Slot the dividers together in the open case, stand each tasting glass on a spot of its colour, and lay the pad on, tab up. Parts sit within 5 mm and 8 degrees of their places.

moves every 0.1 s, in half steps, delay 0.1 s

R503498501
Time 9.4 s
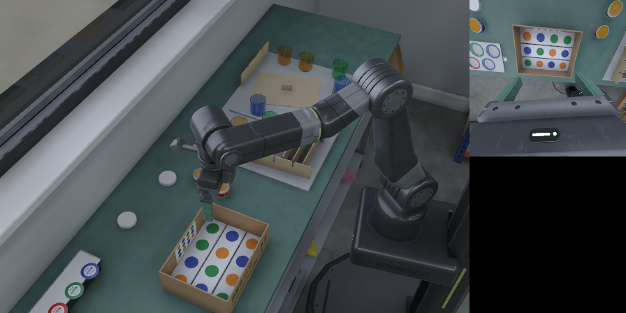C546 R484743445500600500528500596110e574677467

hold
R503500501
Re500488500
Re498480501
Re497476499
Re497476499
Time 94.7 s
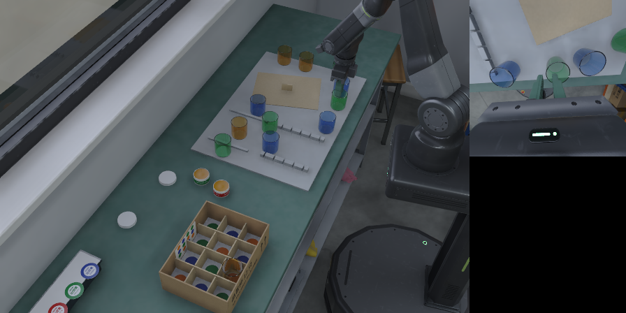C546 R586791600500600499544501590018e600649562

R501534497
R501522497
R501510497503500501500
hold
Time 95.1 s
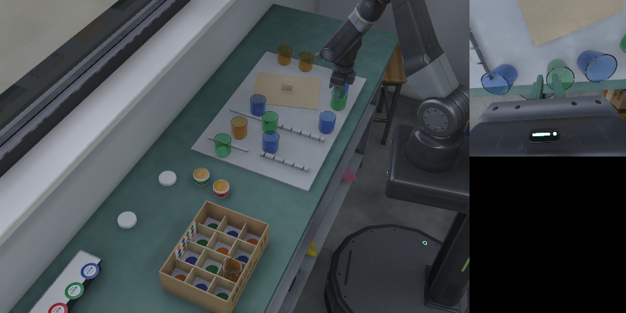C546 R586798600500600499544500590018e596654566

hold
R500498500500500500482
hold
hold
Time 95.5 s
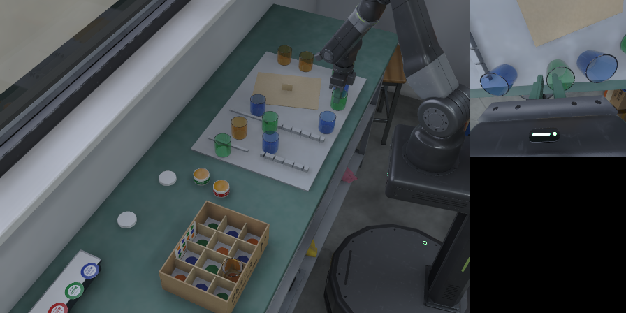C546 R586798600500600500544500590018e596654566

hold
hold
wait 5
R500500496
R500500494
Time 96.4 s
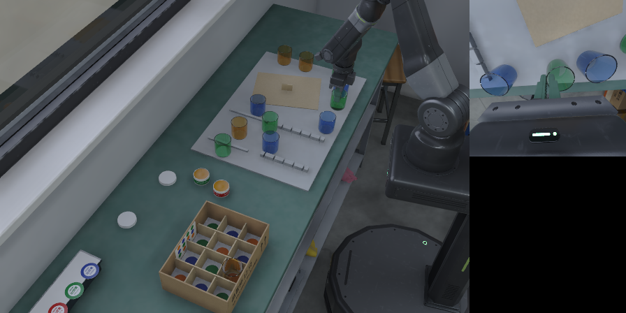C546 R586798600500600500544500590005e596654566

hold
hold
hold
R501486497
R501470497
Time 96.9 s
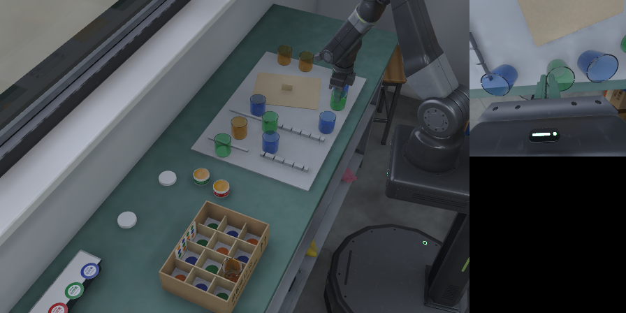C546 R586798600500600500544500590005e595654566

R501442497
R497418493
R484412476
R469422456
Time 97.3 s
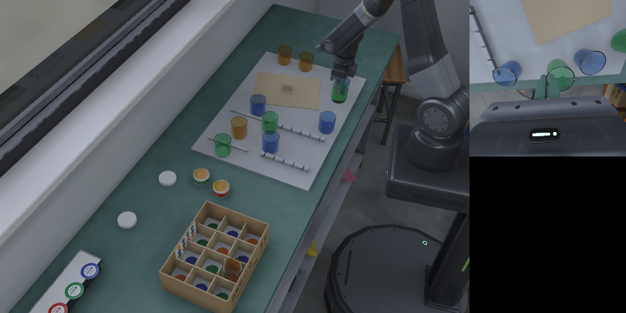C546 R585787599500600500544500590005e602647558

R452448435
R440474421
R432492413
R432498411
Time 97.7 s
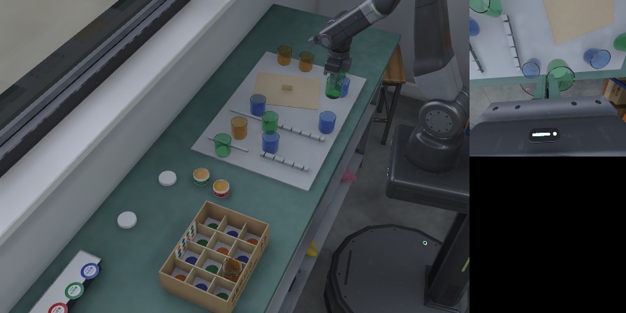C546 R575775587500600501544499590005e606640544

R432500411
R432500411
R432500413
R434500412
